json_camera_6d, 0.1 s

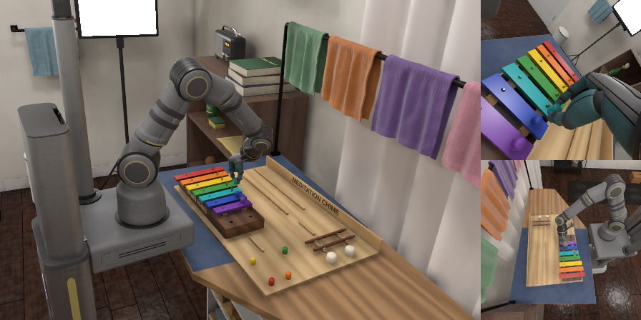R -14 64 1471, -4 90 43, -56 -38 74, 4, tips 13 28 104, 14 51 105, 6 38 53. Base. Camera 838, 4 -90 -44
{"arm": {"position": [-0.014, 0.064, 1.471], "rotation": [-0.827, 0.214, -0.519, -0.560, -0.380, 0.736], "gripper": 0.004, "thumb": [0.013, 0.028, 0.104], "index": [0.014, 0.051, 0.105], "middle": [0.006, 0.038, 0.053]}, "base": [0.000, 0.000, 0.000]}

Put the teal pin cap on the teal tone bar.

{"arm": {"position": [-0.027, 0.066, 1.504], "rotation": [-0.792, 0.240, -0.562, -0.609, -0.373, 0.700], "gripper": 0.000, "thumb": [0.014, 0.037, 0.102], "index": [0.015, 0.042, 0.102], "middle": [0.006, 0.038, 0.053]}, "base": [0.000, 0.000, 0.000]}
